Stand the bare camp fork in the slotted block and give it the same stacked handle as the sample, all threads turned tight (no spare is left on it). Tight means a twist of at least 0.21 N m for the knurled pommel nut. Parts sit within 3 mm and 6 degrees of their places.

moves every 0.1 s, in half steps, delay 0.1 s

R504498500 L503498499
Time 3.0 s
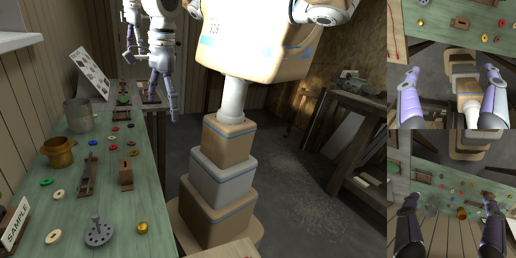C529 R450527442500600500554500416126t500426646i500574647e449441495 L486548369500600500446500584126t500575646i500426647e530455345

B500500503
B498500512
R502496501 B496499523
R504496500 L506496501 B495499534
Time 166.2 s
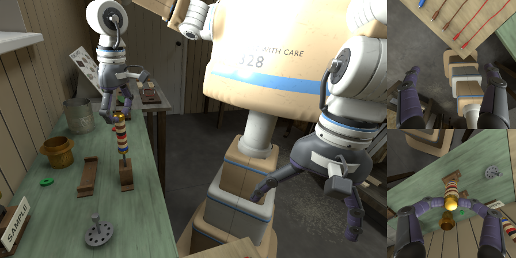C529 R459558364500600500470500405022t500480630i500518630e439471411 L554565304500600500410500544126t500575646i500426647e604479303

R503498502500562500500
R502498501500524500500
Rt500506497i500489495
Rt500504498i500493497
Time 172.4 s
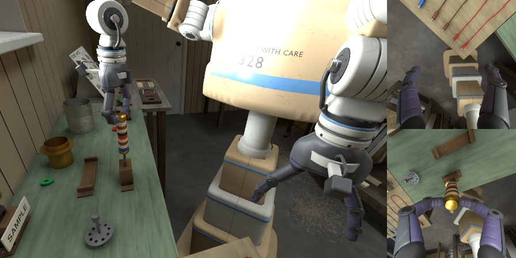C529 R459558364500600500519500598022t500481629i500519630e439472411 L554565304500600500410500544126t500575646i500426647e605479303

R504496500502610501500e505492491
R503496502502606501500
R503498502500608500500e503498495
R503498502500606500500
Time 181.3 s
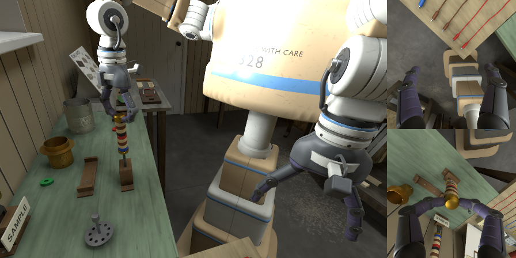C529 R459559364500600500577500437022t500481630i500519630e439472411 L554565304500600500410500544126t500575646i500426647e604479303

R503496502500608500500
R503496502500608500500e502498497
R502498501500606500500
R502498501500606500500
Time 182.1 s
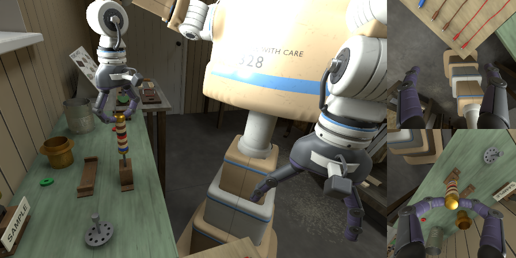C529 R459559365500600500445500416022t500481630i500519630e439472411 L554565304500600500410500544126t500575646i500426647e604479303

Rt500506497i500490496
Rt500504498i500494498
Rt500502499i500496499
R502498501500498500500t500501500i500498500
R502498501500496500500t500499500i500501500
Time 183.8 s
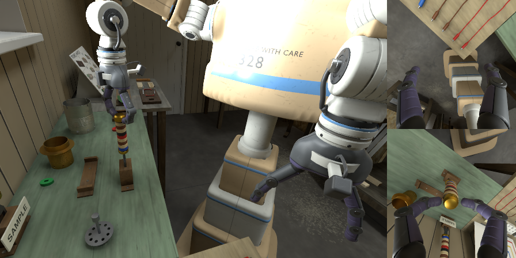C529 R459559364500600500581500441035t500474630i500525630e440470411 L554565304500600500410500544126t500575646i500426647e604479303

R503496502499384502500
R503496502500386500500
R503498502500388500500e506492494
R502498501500386500500
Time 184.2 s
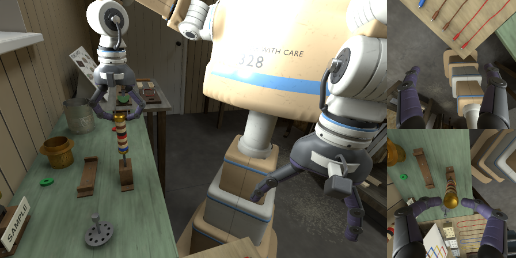C529 R459559365500600500598500520035t500474630i500525630e440468411 L554565304500600500410500544126t500575646i500426647e604479303

R502496501499388502500
R504496500499386502500
R503496502500386500500
R503496502500386500500
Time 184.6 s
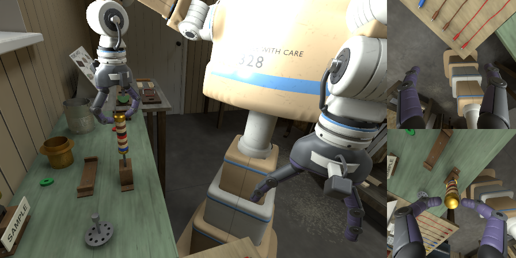C529 R459559364500600500551500586035t500474630i500525630e441467411 L554565304500600500410500544126t500575646i500426647e604479303

R502498501500386500500
R502498501500386500500
R503498502500388500500
R503496502500386500500e497508498
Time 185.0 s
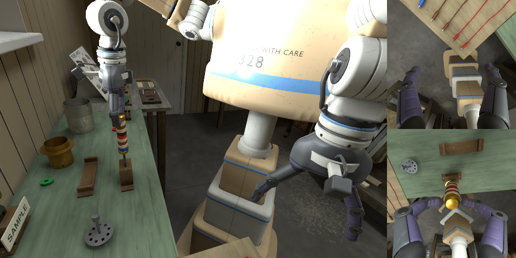C529 R459559364500600500471500596035t500474630i500525630e441466411 L554565304500600500410500544126t500575646i500426647e604479303

R503496502499386502500
R502498501498386499500
R502496501500386500500
R504496500500396500500
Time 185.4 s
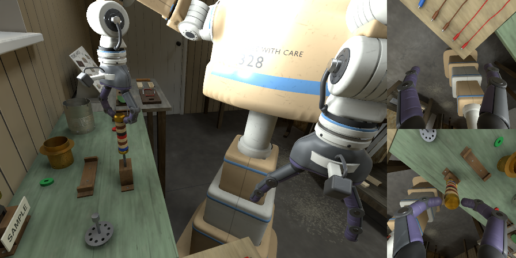C529 R459559365500600500414500552035t500474630i500525630e441467411 L554565304500600500410500544126t500575646i500426647e604479303

R504496500500430500500
hold
hold
hold
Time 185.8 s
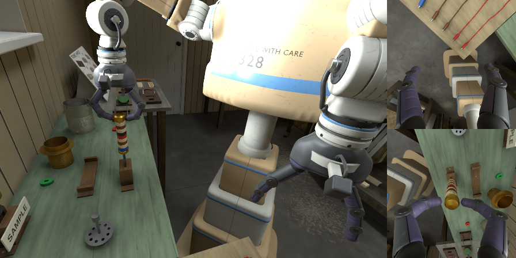C529 R459559364500600500400500493035t500474630i500525630e441467411 L554565304500600500410500544126t500575646i500426647e604479303

Rt500513500i500489501
R503496502500504500500
R503496502500506500500i500489500
R502498501499516502500t500499497i500496496
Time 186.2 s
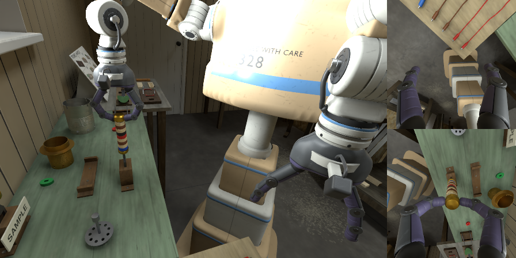C529 R459558364500600500400500495023t500482632i500521633e441467411 L554565304500600500410500544126t500575646i500426647e604479303

R502500501499548502500t500502496i500491493
R503498502500580500500t500505494i500487491
R503496502500598500500i500489494e499502497
R503496502500600500500t500509496i500488494
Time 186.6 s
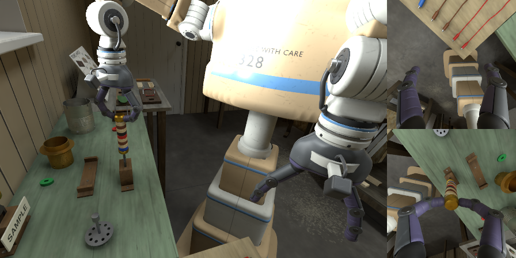C529 R458559364500600500407500536023t500480629i500519630e441468411 L553565304500600500410500544126t500575646i500426647e604479303

R503494502500602500500i500488495
R503494502500600500500
R503496502500600500500e500504496
R502496501500600500500
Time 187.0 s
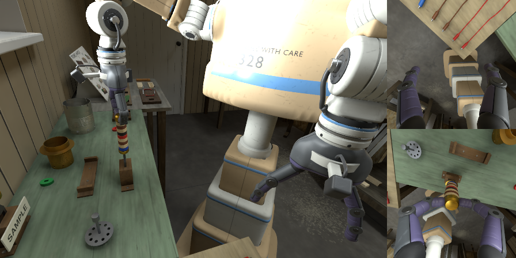C529 R459559365500600500455500590022t500481630i500520630e440469411 L554565304500600500410500544126t500575646i500426647e605479303

R503496499500600500500
R504496500502602501500
R503496502502602501500e501500494
R503496502500596500500
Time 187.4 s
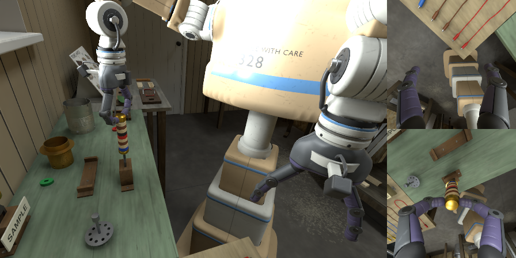C529 R459559364500600500527500596022t500481629i500520630e440471411 L554565304500600500410500544126t500575646i500426647e605479303

R503496502500560500500
R503496502500522500500
hold
hold
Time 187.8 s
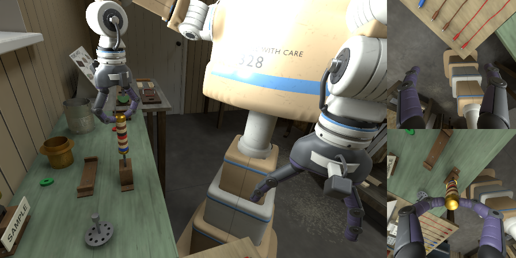C529 R458559365500600500560500580022t500481630i500520630e439471411 L554565304500600500410500544126t500575646i500426647e605479303

R501496503t500509495i500484492
R499496502500502500500t500514492i500477486
R501496503500504500500t500515492
R502496501502508501500i500476486
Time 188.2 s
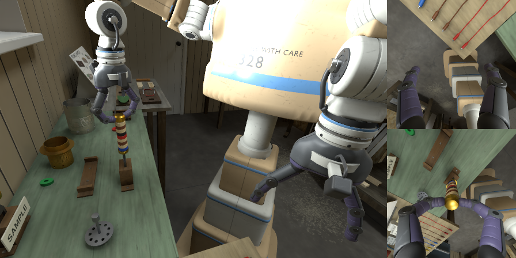C529 R458559365500600500560500580022t500481630i500520630e439471412 L554565304500600500410500544126t500575646i500426647e605479303

R503496502501520503500t500516491
R503496502500534500500
R503496502500540500500
R503496502500542500500
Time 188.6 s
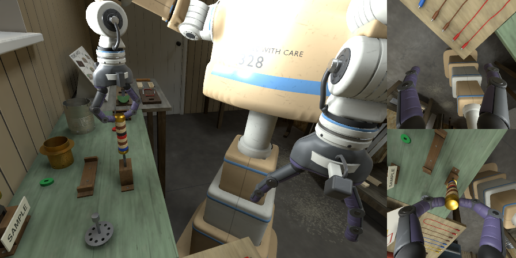C529 R458559365500600500573500568022t500481630i500520630e439471412 L554565304500600500410500544126t500575646i500426647e604479303

R503496502500542500500
R503496502500540500500
R503496502500540500500
R503496502500542500500
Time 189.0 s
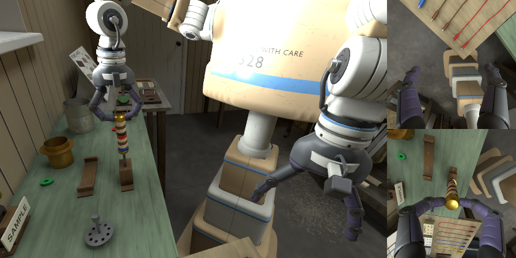C529 R458559365500600500590500544022t500481630i500520630e439472412 L554565304500600500410500544126t500575646i500426647e604479303

R503496502500542500500e503496495
R503496502500540500500
R503496502500540500500
R503496502500540500500
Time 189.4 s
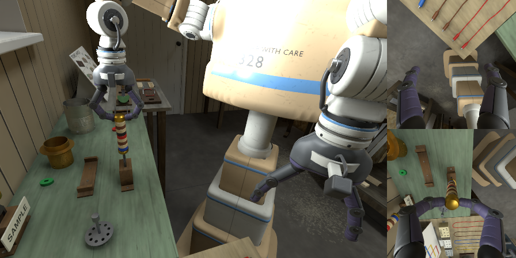C529 R458559365500600499599500515022t500481630i500520630e439472412 L554565304500600500410500544126t500575646i500426647e604479303

R503496502500540500500e506490494
R503496502500540500500
R503496502500542500500
R503496502500542500500
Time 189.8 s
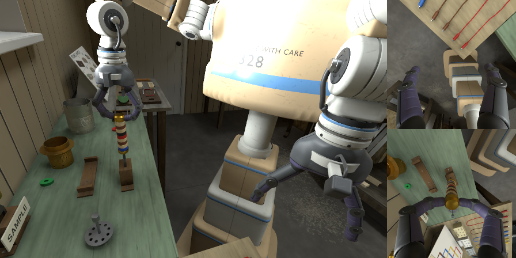C529 R458559365500600500599500486021t500482630i500520630e439471412 L554565304500600500410500544126t500575646i500426647e604479303

R504496500500540500500e503496495
R504496500500538500500
R504496500500532500500
R503496502500522500500
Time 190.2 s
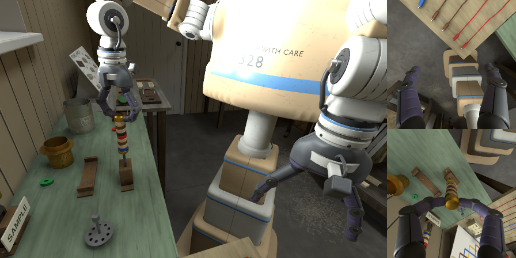C529 R458559365500600500593500462021t500482630i500519630e439471412 L554565304500600500410500544126t500575646i500426647e604479303

R503496502500516500500
R503496502500514500500
R503496502500514500500
R503496502500516500500
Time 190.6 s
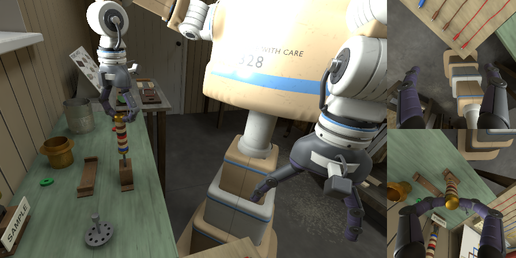C529 R458559365500600500587500450021t500482630i500519630e439471412 L554565304500600500410500544126t500575646i500426647e605479303

R504496500500516500500
R504496500500514500500
R503496502500514500500
R503496502500516500500
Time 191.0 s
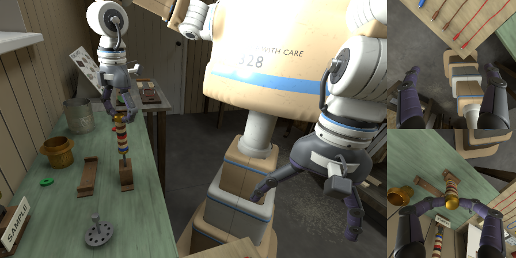C529 R459559365500600500581500442021t500482630i500519630e439471412 L554565304500600500410500544126t500575646i500426647e605479303

R503496502500516500500
R503496502500516500500
R503496502500500500500
hold
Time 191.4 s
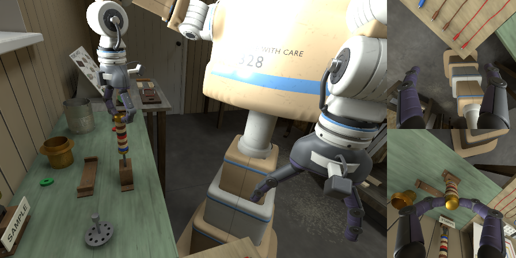C529 R459559365500600500576500435021t500482630i500520630e439472412 L554565304500600500410500544126t500575646i500426647e605479303

hold
hold
hold
R503496502499494502500
R503496502499488502500
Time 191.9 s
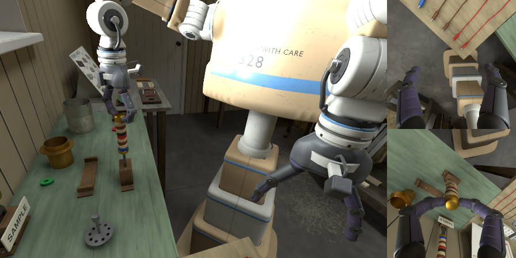C529 R459559365500600500578500438021t500482630i500520630e439472412 L554565304500600500410500544126t500575646i500426647e605479303

R503494502500488500500
R503494502500490500500t500513493i500477487
Rt500510495i500483491
R503496499t500506497i500488494
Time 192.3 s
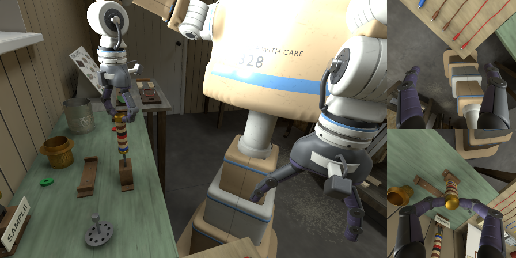C529 R459559365500600500583500444021t500482630i500519630e439472412 L554565304500600500410500544126t500575646i500426647e604479303

hold
R503496502
hold
hold
R503496502500496500500
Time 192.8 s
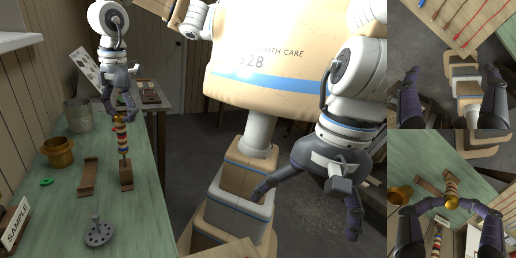C529 R459559365500600500583500444022t500481630i500519630e439472412 L554565304500600500410500544126t500575646i500426647e604479303

R503496502500494500500
R502496501500494500500
hold
R503496502500498500500
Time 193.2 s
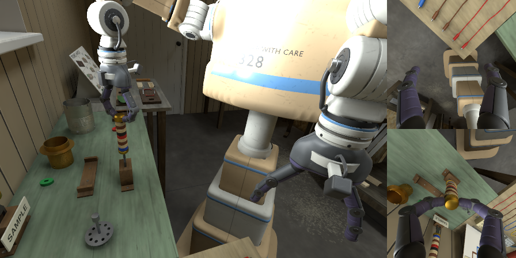C529 R459559365500600500585500447022t500481630i500519630e439472412 L554565304500600500410500544126t500575646i500426647e604479303

hold
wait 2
R503496499500498500500
R503496499500494500500
R503496502
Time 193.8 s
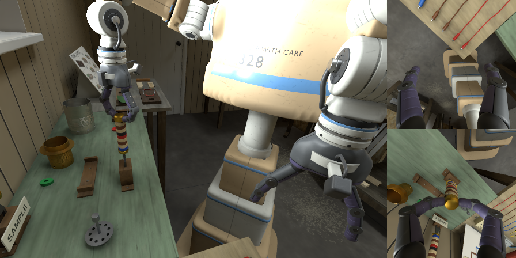C529 R459559365500600500586500448022t500481630i500519630e439472412 L554565304500600500410500544126t500575646i500426647e604479303

R503496502499496502500
hold
hold
R503496502500498500500t500506497i500491496
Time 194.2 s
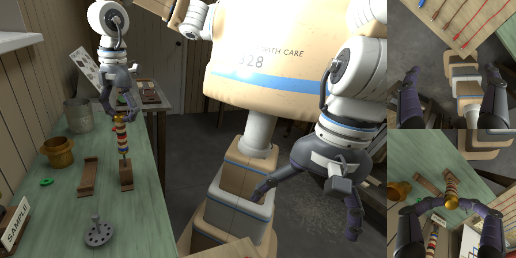C529 R459559365500600499587500451022t500481630i500519630e439472412 L554565304500600500410500544126t500575646i500426647e604479303

Rt500502499i500497499
R503496502500498500500t500499500i500501500
R503496502500498500500t500497500i500503500
Rt500495501i500505500
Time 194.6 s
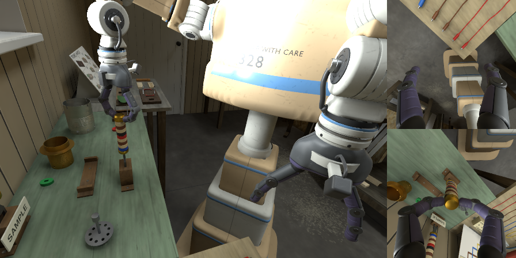C529 R459559365500600500588500452025t500480630i500521631e439472412 L554565304500600500410500544126t500575646i500426647e604479303

R503492502t500485502i500514501
R502478501t500488501i500511501
R503464502500498500500t500493500e511472502
R507450504500492500500i500502500e517456507
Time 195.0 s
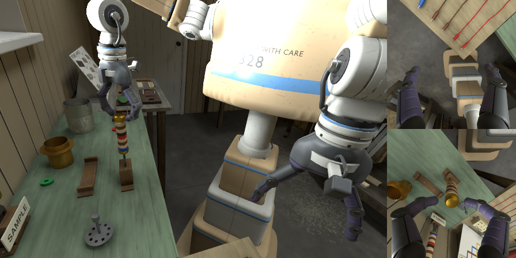C529 R458556365500600500588500452049t500467632i500532632e439471412 L554565304500600500410500544126t500575646i500426647e604479303

R509442508502484501500
R511448513502476501500
R513462517500470500500e511474513
R515470518500466500500e513472514
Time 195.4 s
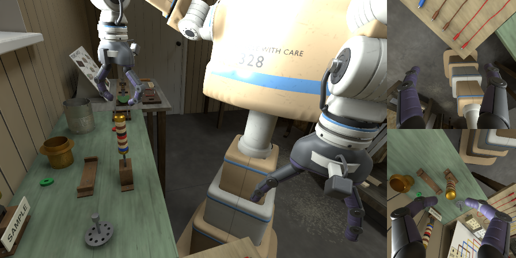C529 R460546367500600500594500465050t500466632i500533632e442463415 L554565304500600500410500544126t500575646i500426647e604479303

R515472518500464500500e512476511
R515474518501466498500e508484509
R514478515500470500500
R510486510502482501500
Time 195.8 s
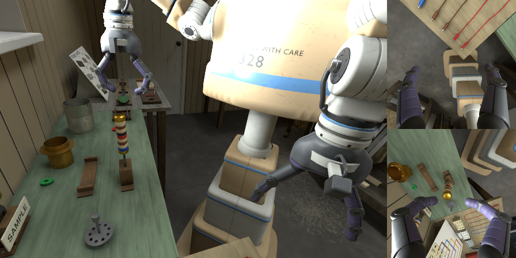C529 R462541371500600499599500489050t500466632i500533632e444458420 L554565304500600500410500544126t500575646i500426647e604479303

hold
hold
hold
hold
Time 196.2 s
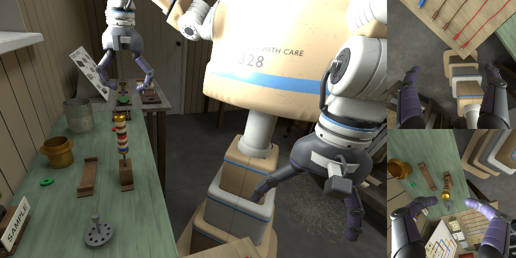C529 R463540371500600500600500494050t500466632i500533632e444457420 L554565304500600500410500544126t500575646i500426647e604479303

hold
hold
hold
hold
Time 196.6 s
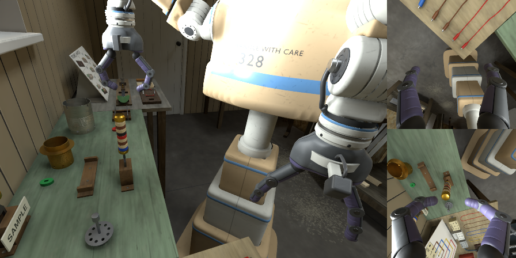C529 R463540371500600500600500494050t500466632i500533632e444457420 L554565304500600500410500544126t500575646i500426647e604479303

hold
hold
hold
hold
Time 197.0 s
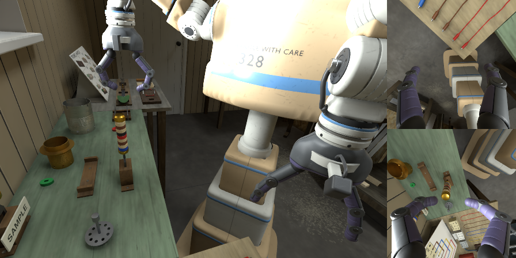C529 R463540371500600500600500494050t500466632i500533632e444457420 L554565304500600500410500544126t500575646i500426647e604479303

done
